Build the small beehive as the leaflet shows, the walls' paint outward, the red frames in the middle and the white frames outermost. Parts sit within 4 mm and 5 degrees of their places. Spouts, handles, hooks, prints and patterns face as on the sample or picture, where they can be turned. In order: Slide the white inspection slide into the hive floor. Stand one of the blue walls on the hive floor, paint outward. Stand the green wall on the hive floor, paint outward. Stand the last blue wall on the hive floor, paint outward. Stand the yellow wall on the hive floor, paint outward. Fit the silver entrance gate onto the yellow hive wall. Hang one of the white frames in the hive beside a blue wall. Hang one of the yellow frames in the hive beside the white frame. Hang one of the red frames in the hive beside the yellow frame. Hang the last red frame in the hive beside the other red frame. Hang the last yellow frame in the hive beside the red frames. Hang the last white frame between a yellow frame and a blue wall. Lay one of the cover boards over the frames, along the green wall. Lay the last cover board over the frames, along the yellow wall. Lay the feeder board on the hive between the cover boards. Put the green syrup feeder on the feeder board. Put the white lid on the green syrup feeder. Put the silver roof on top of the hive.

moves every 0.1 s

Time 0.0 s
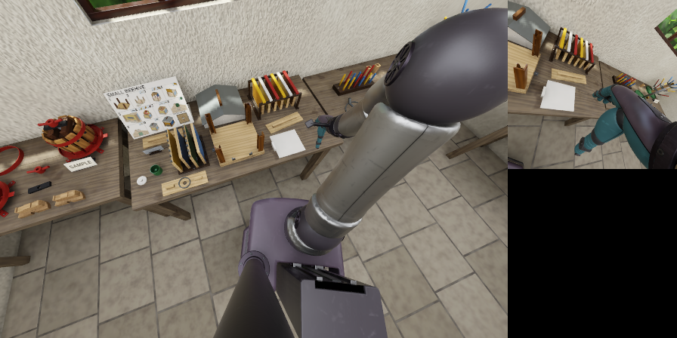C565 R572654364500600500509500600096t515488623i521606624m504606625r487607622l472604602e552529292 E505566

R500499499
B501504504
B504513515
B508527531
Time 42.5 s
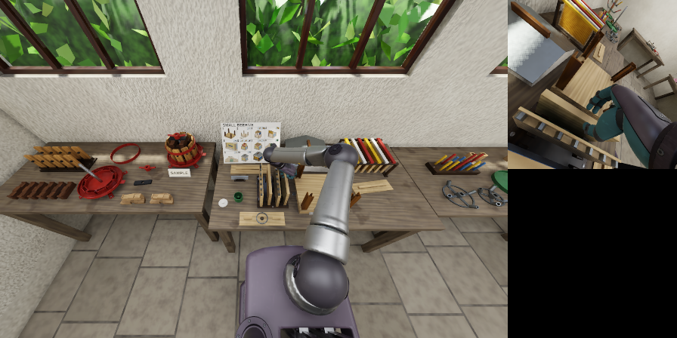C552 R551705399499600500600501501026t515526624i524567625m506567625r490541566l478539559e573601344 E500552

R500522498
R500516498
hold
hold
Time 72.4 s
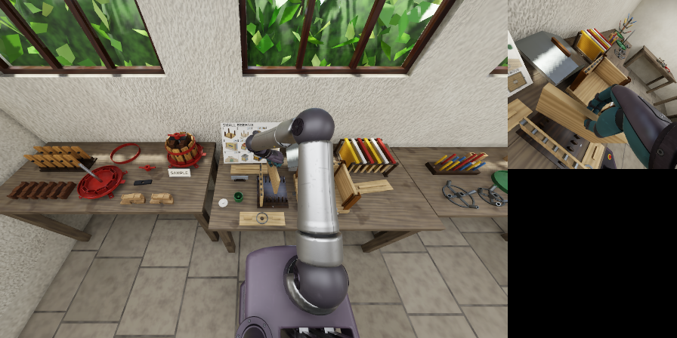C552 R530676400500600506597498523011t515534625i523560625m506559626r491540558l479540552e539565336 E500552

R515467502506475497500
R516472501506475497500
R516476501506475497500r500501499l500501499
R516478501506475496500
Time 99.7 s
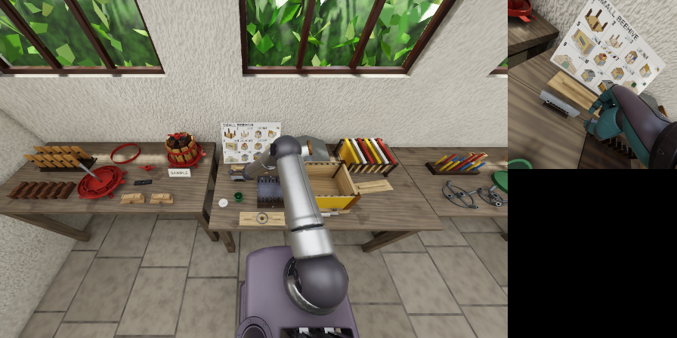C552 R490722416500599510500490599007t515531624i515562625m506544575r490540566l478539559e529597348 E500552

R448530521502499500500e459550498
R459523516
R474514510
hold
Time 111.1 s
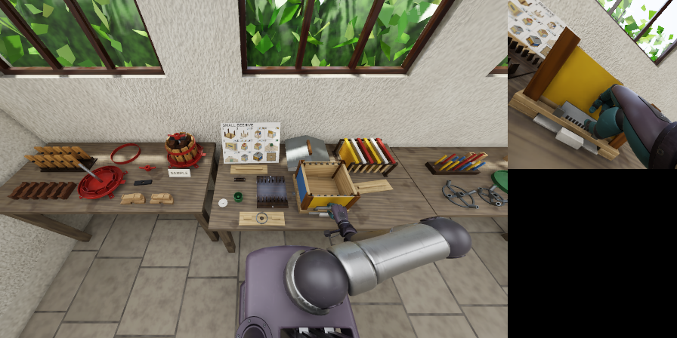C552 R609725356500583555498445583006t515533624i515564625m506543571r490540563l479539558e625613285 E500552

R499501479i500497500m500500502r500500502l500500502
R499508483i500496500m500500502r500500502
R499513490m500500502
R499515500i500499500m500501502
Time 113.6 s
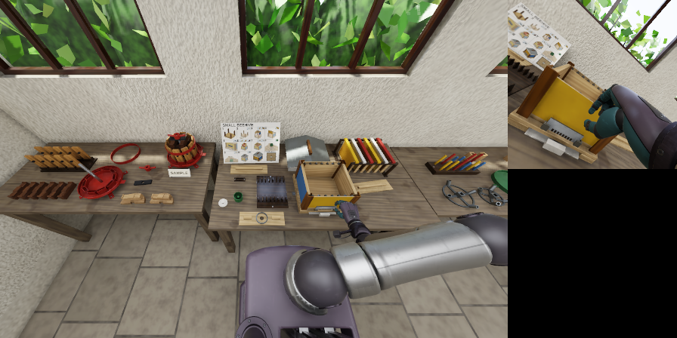C552 R609700349500584554499446584005t515533624i515561625m507544574r490540566l479539560e622587279 E500552

R499456500
R499472500
hold
hold
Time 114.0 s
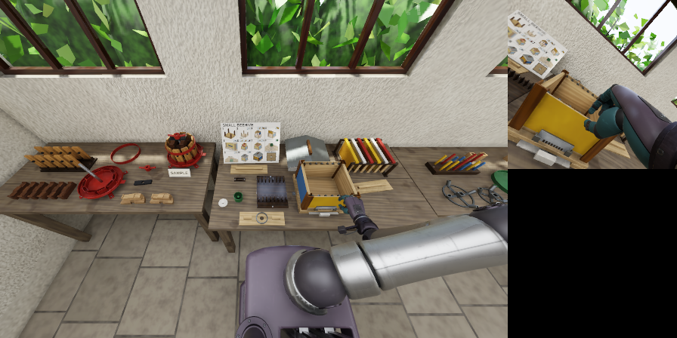C552 R609689349499584554499446584005t515533624i515561625m507544574r490540566l479539560e618576278 E500552

R499498499
hold
hold
B500498500
B502493500
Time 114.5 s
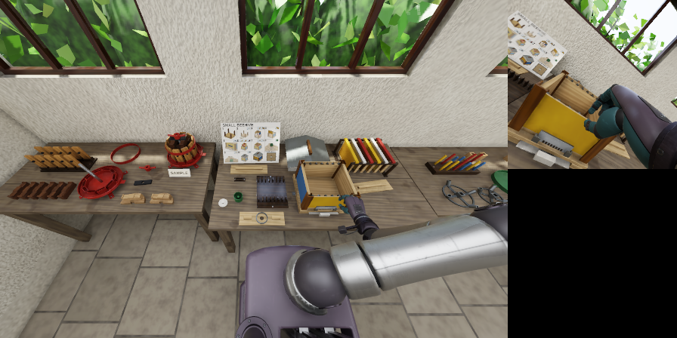C552 R609689349499584554498446584005t515533624i515561625m507544574r490540566l479539560e618576277 E500552

B504484500
B507476500
B509467500
B511460500
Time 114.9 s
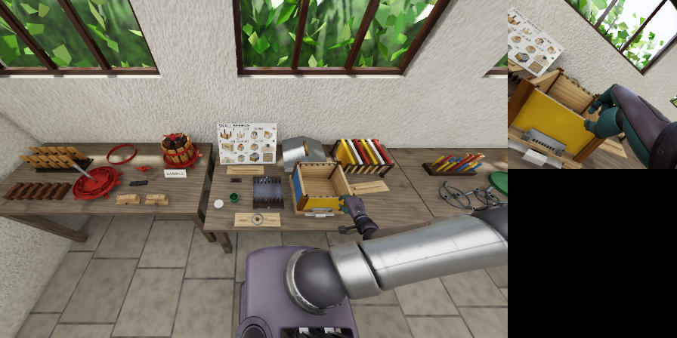C552 R610689349499584555498445584005t515533624i515561625m507544574r490540566l479539560e618576278 E500552

B513453501
B514447501
B516442500
B517437500
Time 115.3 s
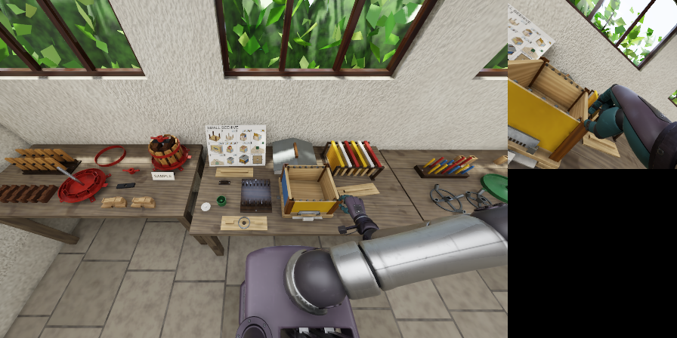C552 R609689349499584555498445584005t515533624i515561625m507544574r490540566l479539560e618576277 E500552

B518433500
B519430501
B520429501
B520428501
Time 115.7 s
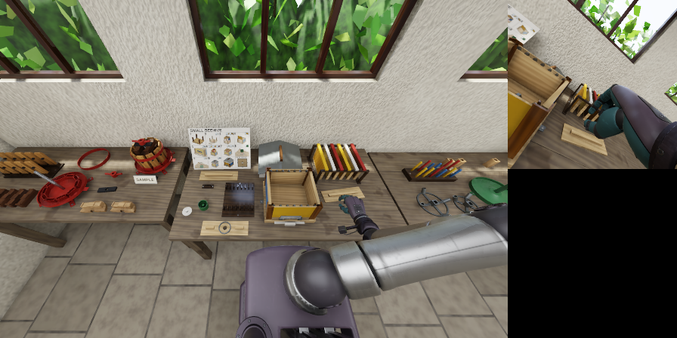C552 R609689349499584555499445584005t515533624i515561625m507544574r490540566l479539560e618576278 E500552

B519428500
B519429500
B519431500
B518434500
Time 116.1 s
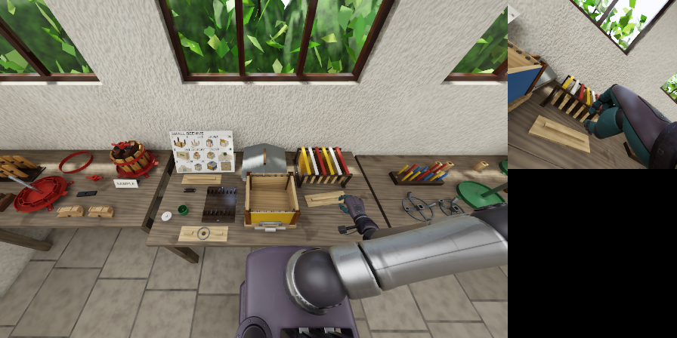C552 R609689349499584554499446584005t515533624i515561625m507544574r490540566l479539560e617576278 E500552

B517438500
B515444501
B514449501
B512456500
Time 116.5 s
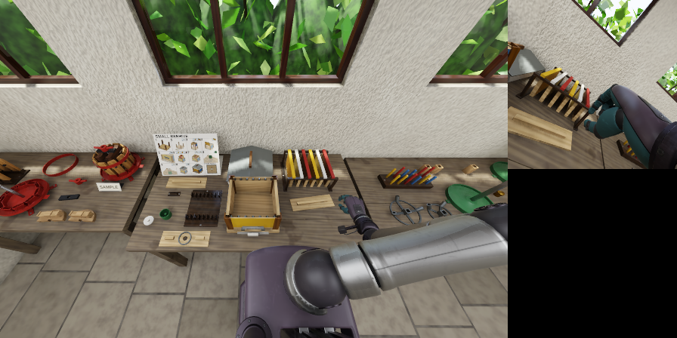C552 R609689349499584554499446584005t515533624i515561625m507544574r490540566l479539560e617576277 E500552

B510462500
B508470500
B506478500
B504487500
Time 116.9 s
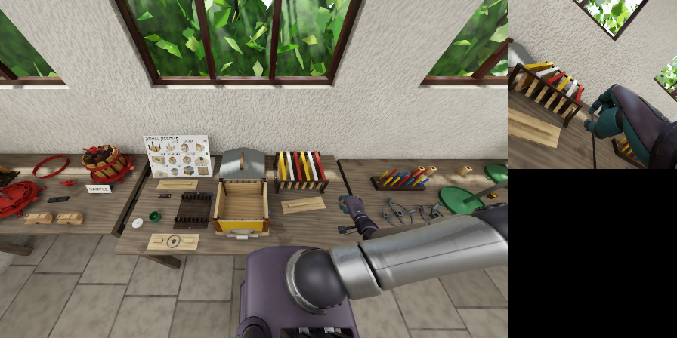C552 R608689349499584554499446584005t515533624i515561625m507544574r490540566l479539560e617576277 E500552

hold
hold
hold
hold
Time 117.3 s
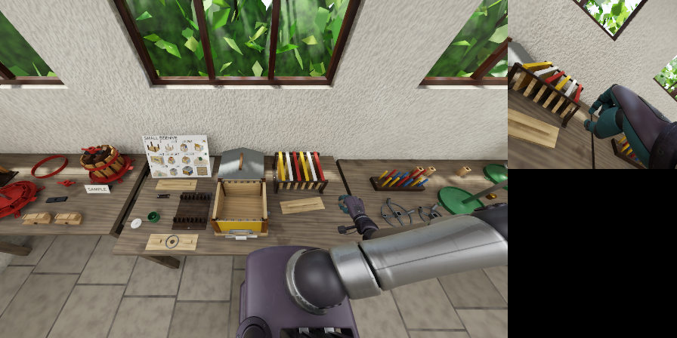C552 R609689349499584554498445584005t515533624i515561625m507544574r490540566l479539560e618576277 E500552

hold
hold
Rt500494501i500508502m499500505
Rt500480503i500520503m499502522
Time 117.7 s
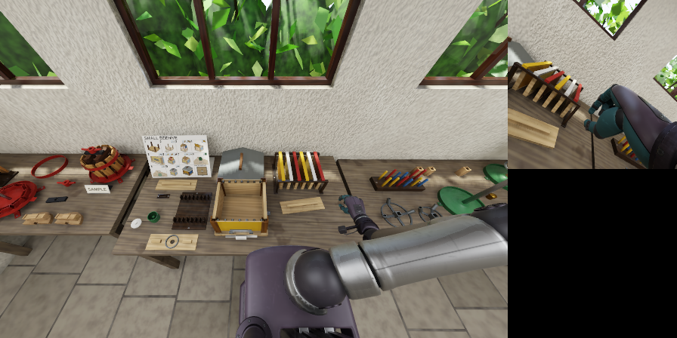C552 R609689349499584554498446584009t515530625i515565626m506543577r490540566l479539560e618576277 E500552

Rt500466501i503532501m497531545
Rt500463498i505532498m499554545
Rt500472496i506526496m500552527
Ri506515497m503537507
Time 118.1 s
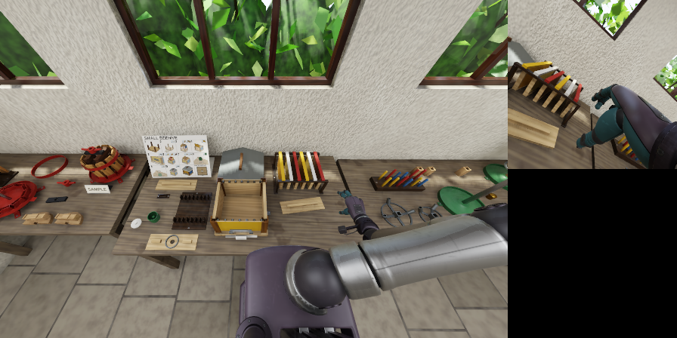C552 R609689349499584554499446584086t515494625i520599626m504589626r490540566l479539560e618576277 E500552

Rm502517499
Rm501509500
R498499501500501500500t500506501i501491501m500491500
R497499507498504502500t500511501i500488501m500487500
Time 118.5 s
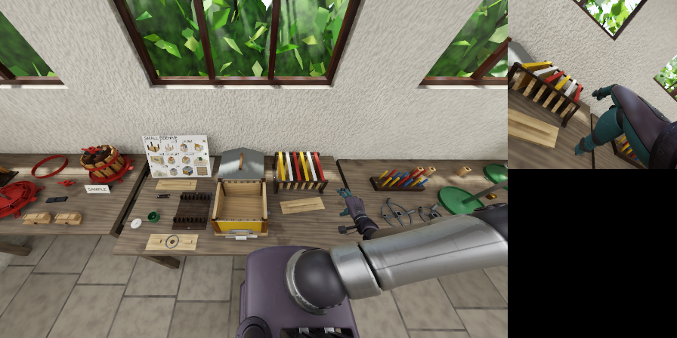C552 R609689349499584554499446584096t515489623i524604625m506604625r490540566l479539560e618576277 E500552

R496500516497508505500t500515501i500487501
R495501527495513508500t500513500i500489500m500488500
R493502535493517510500t500512500i500488500m500488500
R492502539492520511500t500514500i500489500m500488500
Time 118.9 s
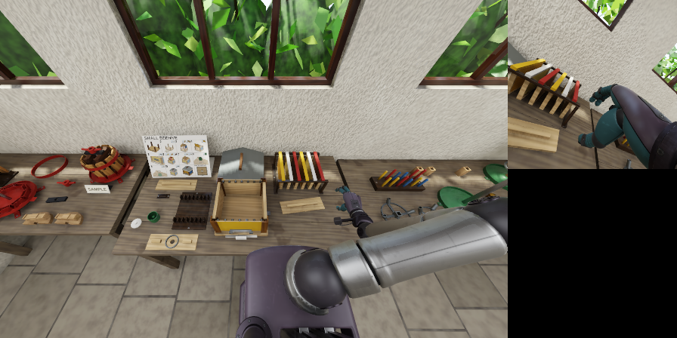C552 R608689356499586551512450586066t515506624i524587626m506587625r490540566l479539560e616575282 E500552

R491503541491521511500t500513500i500489500m500488500
R491503541491522511500t500511500i500488500m500488500
R491504541491522510500t500509500i500488500m500488500
R491504541491522509500t500509500i500492500m500495500
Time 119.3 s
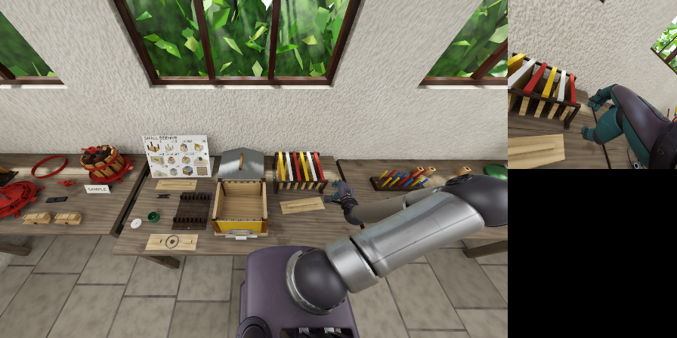C552 R606691368499591542537461584038t515520624i524573626m506572625r490540566l479539560e611573294 E500552

R491504542491523509500t500508500i500494500m500495500
R491504542491523508500t500503500
R491504541491524508500t500499500m500499500
R491505541491524507500t501504499i500496499m500497499r500500499l500500499
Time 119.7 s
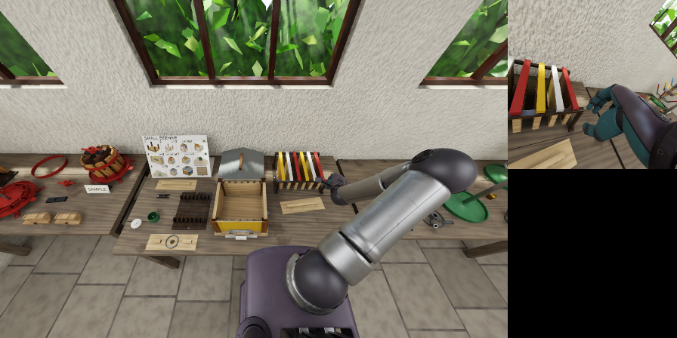C552 R604693381500594533559473576027t515526624i524567626m506567625r490540566l479539560e601571310 E500552

R491505541491524507500t500501500i500499500m500499500r499500500l501500500
R492506541491524506500t501505499i500498499m500497499r500500499e445499548
R492506542491524506500t500500501i500502500m500500501r500500501l500500501
R491506542492524505500i500501500
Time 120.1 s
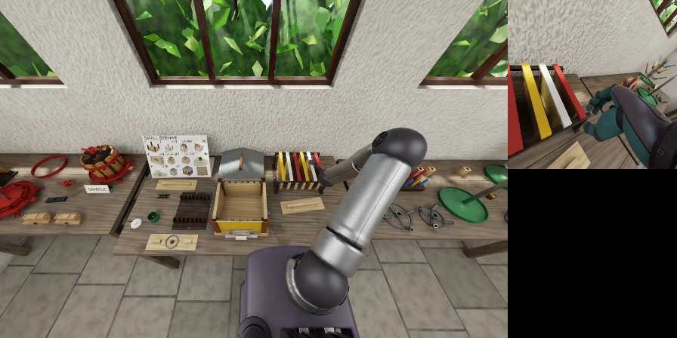C552 R602695394500597524578485560021t515529624i524565625m506565625r490540566l479539559e585570325 E500552

R491506543492524505500
R490506543492524504500t500499500e459522534
R490507542492525504500
R490508541491525504500
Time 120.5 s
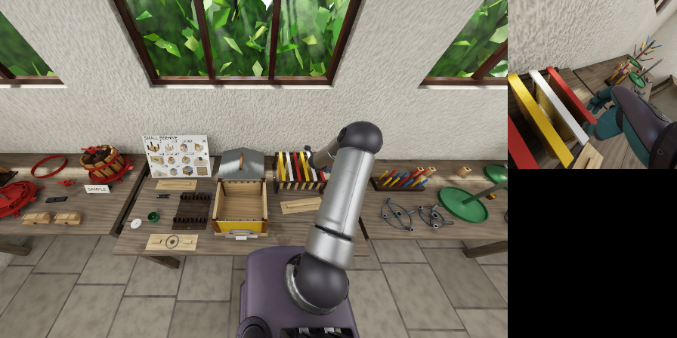C552 R600697407501599515592493540024t515527625i524566625m506566626r490540567l478539560e571575336 E500552

R490509540491525504500m500500499
R490510539490524503500
R490509537491523503500
R492508532492520502500
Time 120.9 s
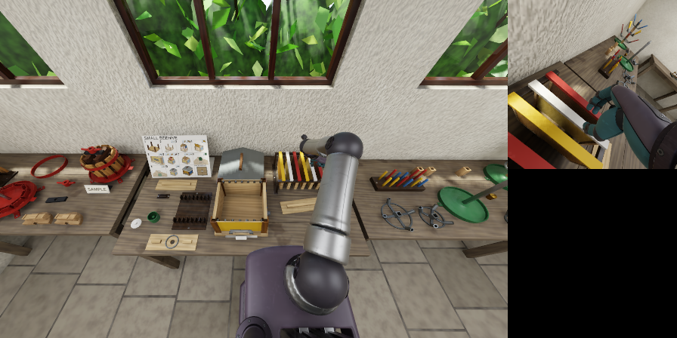C552 R597700420501600505599499515024t515527625i524566625m506566625r490540567l478539560e569591343 E500552

R494505524495516501500
R497503514497510500500
hold
hold
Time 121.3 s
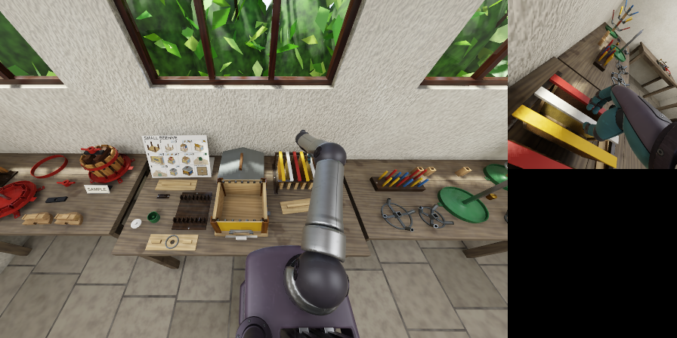C552 R595702426500600500600500501024t515527625i524566625m506566625r490540567l478539560e565604346 E500552

hold
hold
R500501499
R500507499
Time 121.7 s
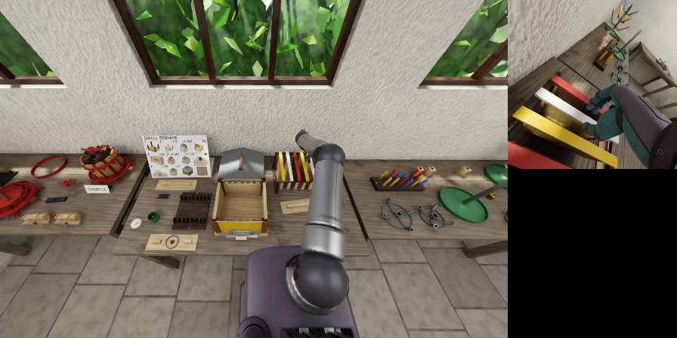C552 R595702426500600500600500500024t515527625i524566625m506566625r490540567l478539560e565604347 E500552

R501515499
R501520499500500501500
R501521499
R501515499
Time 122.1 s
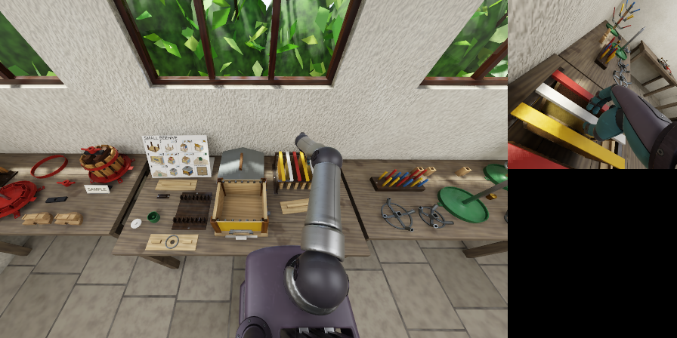C552 R596708426500600500600500500024t515527625i524566625m506566625r490540567l478539560e565609347 E500552

hold
hold
Rm500501501
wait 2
Rt500506500i500496500m500496500
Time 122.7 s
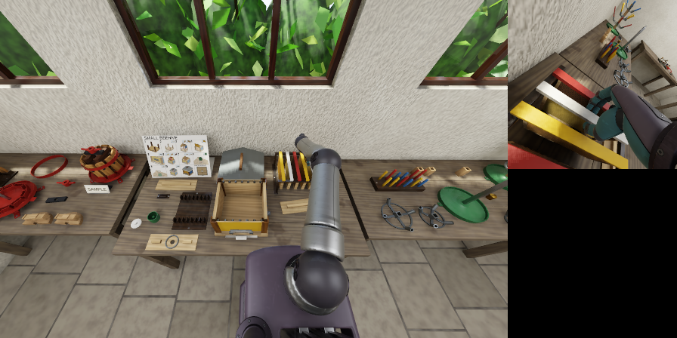C552 R596709426500600500600500500024t515527625i524566625m506565625r490540567l478539560e565611347 E500552

Rm500495500
Ri500495500m500495500
Rt500500499m501500500
Rt501508497m500497498r500500499l501500499
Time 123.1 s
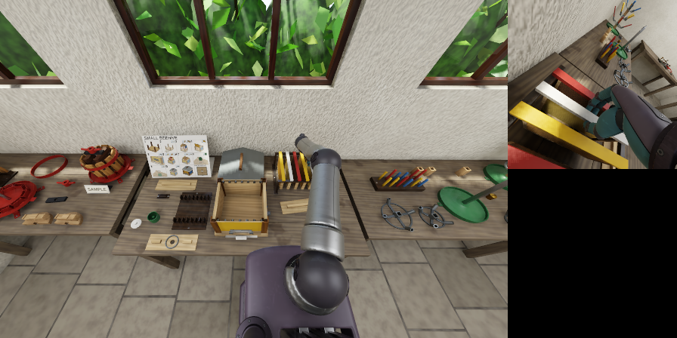C552 R596710426499600500600501500018t515530624i524562626m507563625r490540566l479539560e565611347 E500552

R499499499t501515495i499495498m500495497r500500497l501500497
R499496499t502520494i499493497m499492496
R500491499t502518495r500500497
R500481499r500500497l501500497
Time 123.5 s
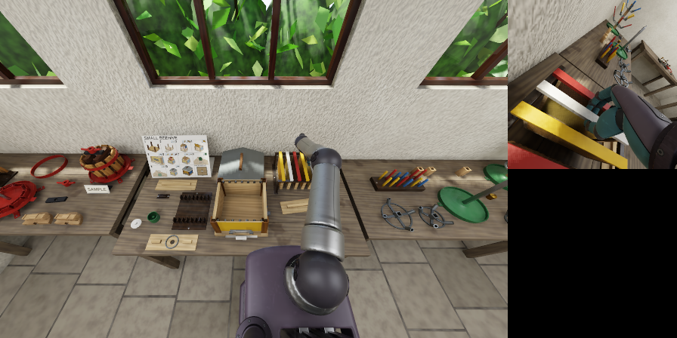C552 R595708426499600500600501500015t515533624i524563625m506562625r490540563l479539557e565610347 E500552

R500469499t501516495i498492498r500500497
R500452499r500500497
R500438498r500500497l500500498
R500428498
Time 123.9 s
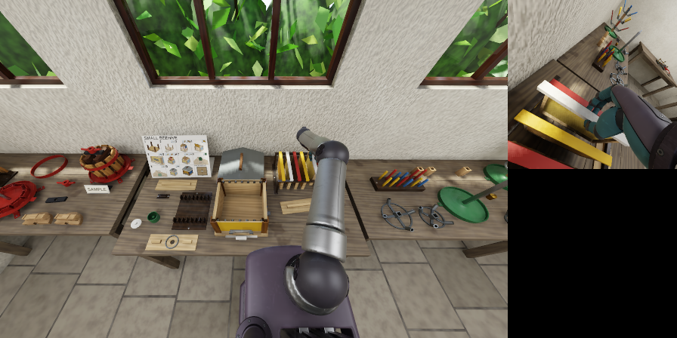C552 R595694426500600500600500500015t515533624i523563625m506562625r490540560l479539554e566601346 E500552

R499424497m500492497r500501497l500500498e500450488
R495423496
R488424493
R476432487r499501499l500501499
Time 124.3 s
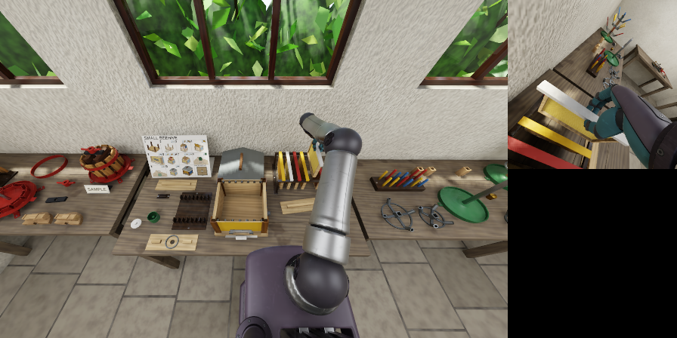C552 R594671425500600500600500500015t515533624i523563625m506562625r490541558l479539552e566584341 E500552

R464443480
R451459474
R441474469r500501499l500501499
R434487466
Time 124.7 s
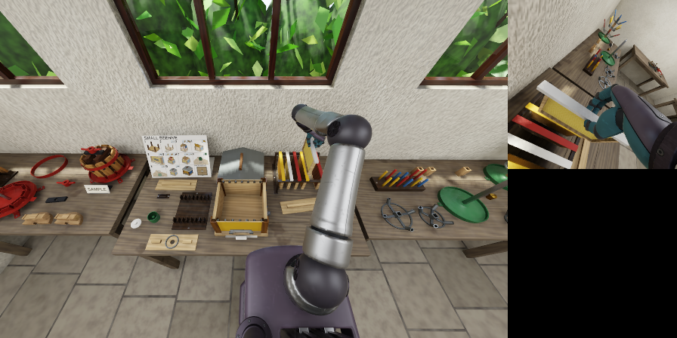C552 R579658418500600501600500500015t515533624i523563625m506562625r490542557l478541551e562570335 E500552

R432495464e473473489
R431499464
R432501464
R432502464
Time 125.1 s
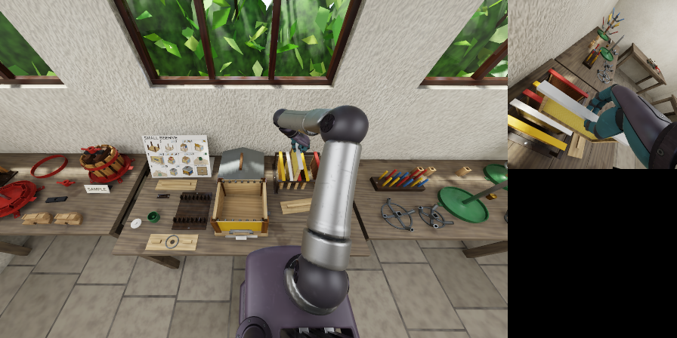C552 R558658407500600501600500500015t515533624i523563625m506562625r490542556l478541551e555561332 E500552

R432502464
R431502464
R431502464
R432501464
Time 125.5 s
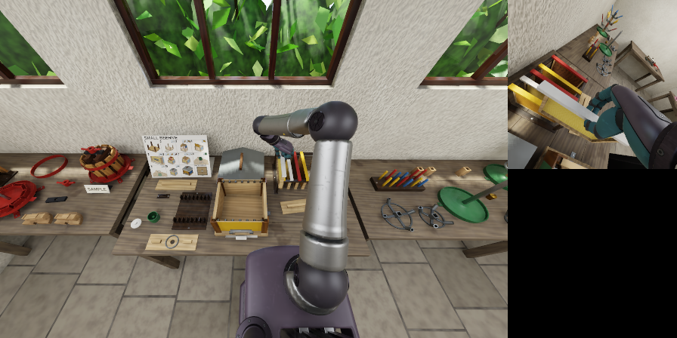C552 R536659396500600501600500500015t515533624i523563625m506562625r490542556l478541551e546557330 E500552

R432501464
R432501464
R432501464
R432501464
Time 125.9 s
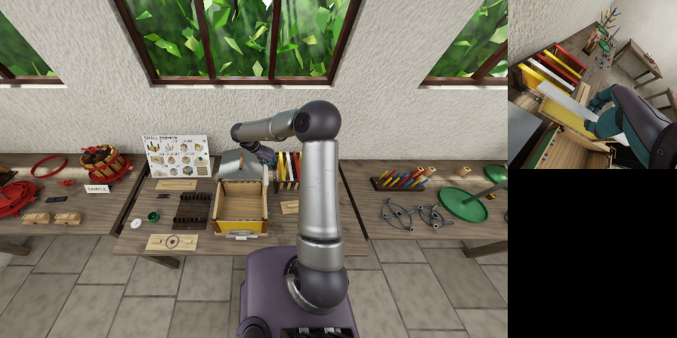C552 R515659386500600500600500500015t515533624i523563625m506562625r490542556l478541551e537557329 E500552

R432501464
R432501464500500500500e461507499
R432501464
R432501464
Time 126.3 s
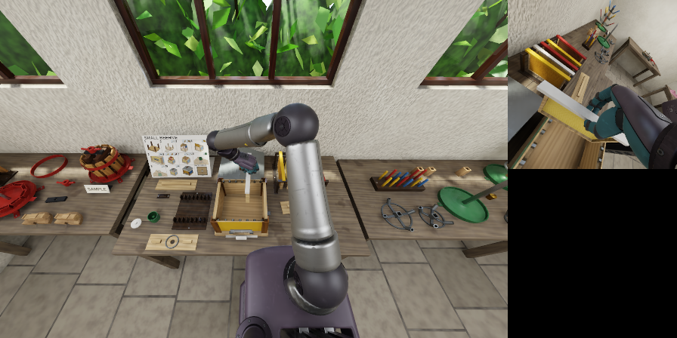C552 R493660375500600501600500500015t515533624i523563625m506562625r490542556l478541551e526558329 E500552

R432501464
R433501464
R435501466
R444500470
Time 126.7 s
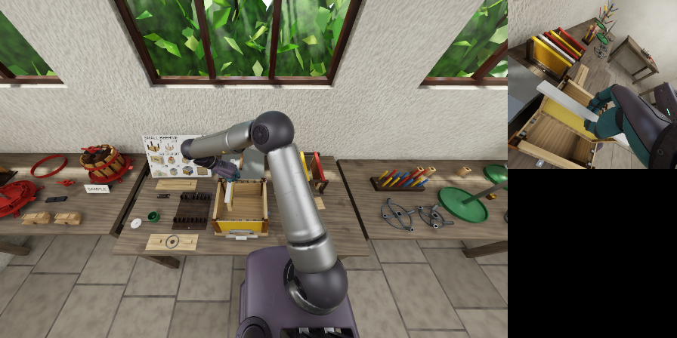C552 R472660364500600501600500500015t515533624i523563625m506562625r490542556l478541551e514562328 E500552

R456500476
R473499484
hold
R496499496
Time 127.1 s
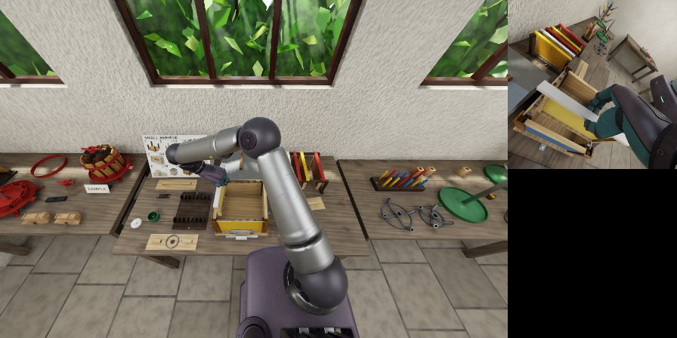C552 R463660359500600501600500500015t515533624i523563625m506562625r490542556l478541551e507566327 E500552

hold
Rt500515495i500491497r500501499l500501500
hold
hold
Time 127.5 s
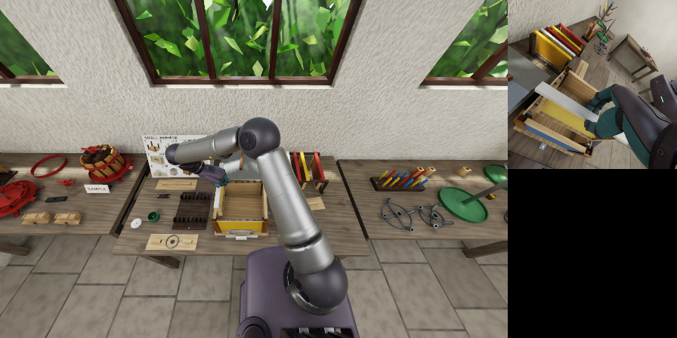C552 R463661359500600500600500500015t514532624i524562625m506563625r490543556l478542551e506566327 E500552

hold
R502499499
R503499499
hold
hold
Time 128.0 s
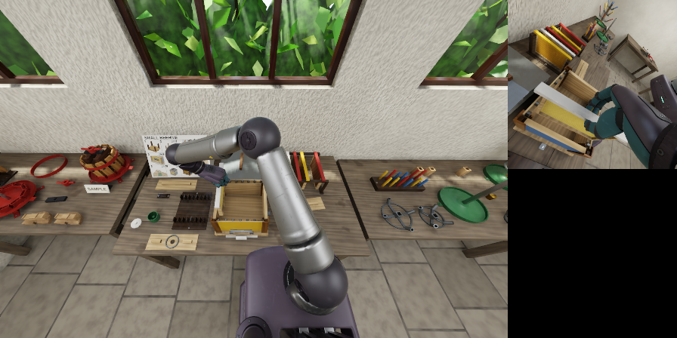C552 R463661359500600500600500500015t514532624i524562625m506563625r490543556l478542551e507566327 E500552

hold
hold
R501508501499502500500t502516495i498493497
R501518502499504500500
R501534503
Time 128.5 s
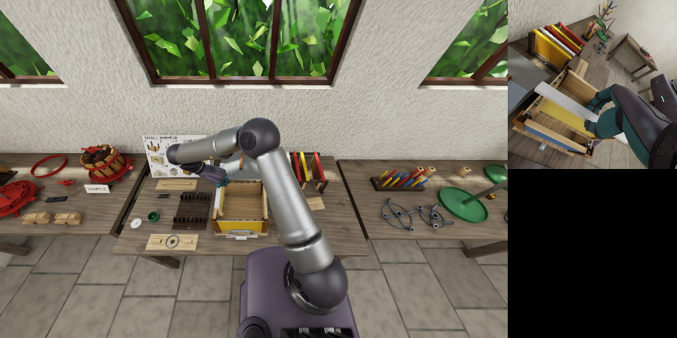C552 R463663360500600500600500499015t514532624i524562625m506563625r490543556l478542551e506567329 E500552

R501546502
R502555500
R501559500501500500500e483534510
R501559500502500500500
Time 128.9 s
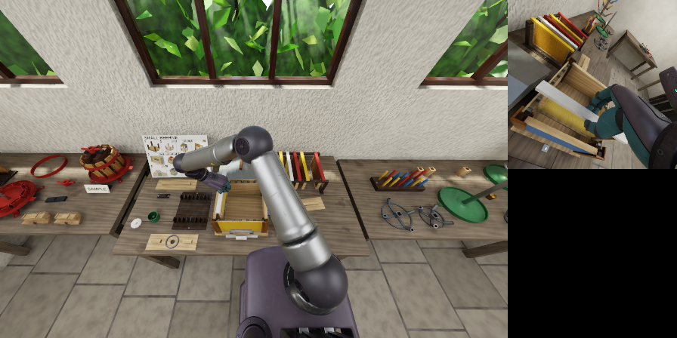C552 R463678360500600499600500497015t515532624i523562625m506562625r490543556l478542551e503576332 E500552

R501556500503500500500
R502548500
R502538499
R502526497
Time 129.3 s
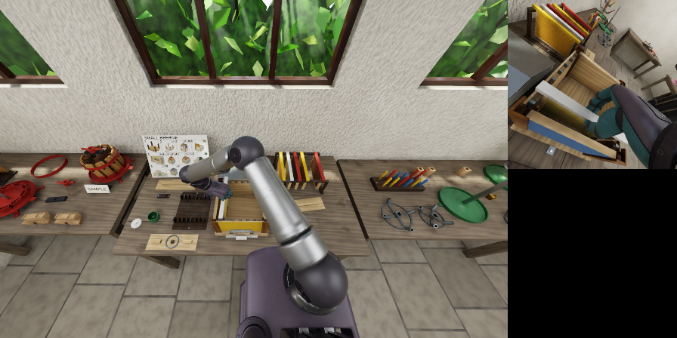C552 R463695361500600502600500497015t515532624i523562625m506563625r490543556l478542551e498586334 E500552

R501516495
R501509496499500500500
R501506497498500500500
R501506499497500500500
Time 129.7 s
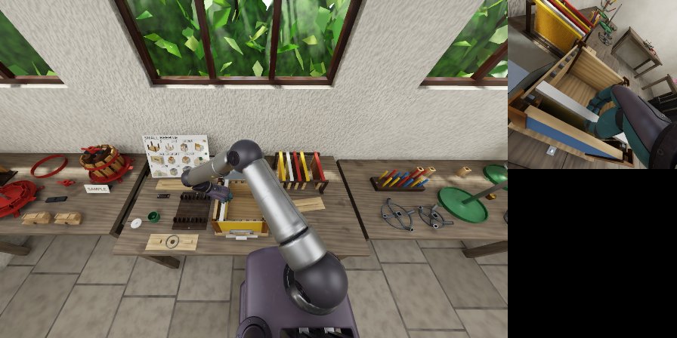C552 R463699360500600501600500497015t514532624i523562625m506563625r490543556l478542551e497589335 E500552

R501506501
R501505501t503516495i499492498
hold
hold
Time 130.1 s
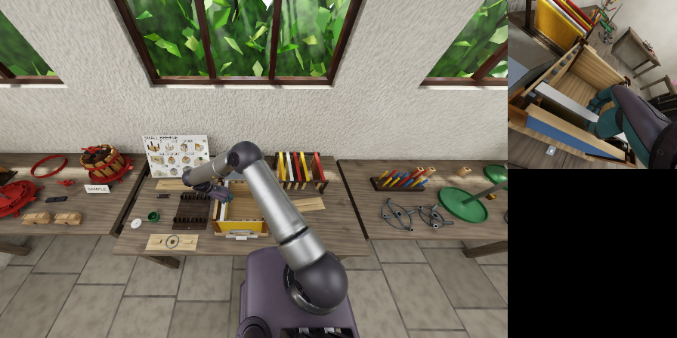C552 R463701360500600499600500497015t515532624i524562625m506563625r490543556l478542551e497592335 E500552

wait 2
Rt501508498i499496499m500496499
Rt500501500i499500500m500499500
R501498499t500498500i500502500m500502500
R502495499t500497500i500503500m500503500
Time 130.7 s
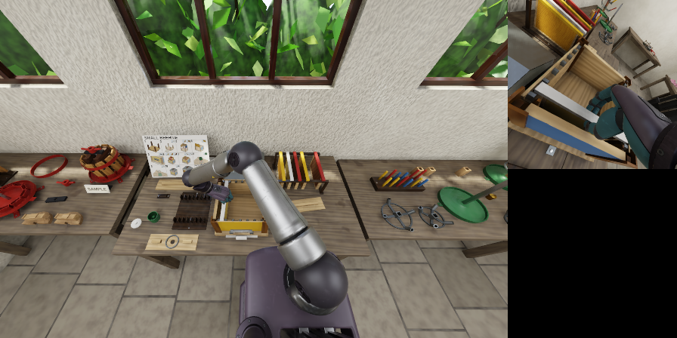C552 R463701360500600499600500497019t514530625i523564625m506564626r490543556l478542551e497592335 E500552

R503488499
R505478500
R510465503t500499500r500499504l501498502
R516454507l500499503
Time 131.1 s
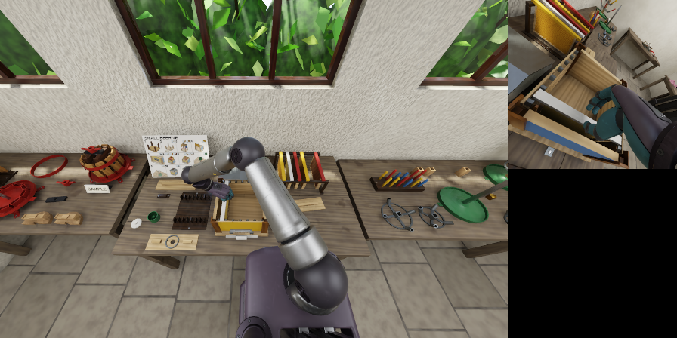C552 R465695361500600499600500497022t514529624i523566625m507566626r490542557l478541552e499588335 E500552

R529454514t501499500r500498507l501498506
R541461521i500501500l500500504
R554476528r500500504l500500502e535473503
R562490532r500500502l500500502
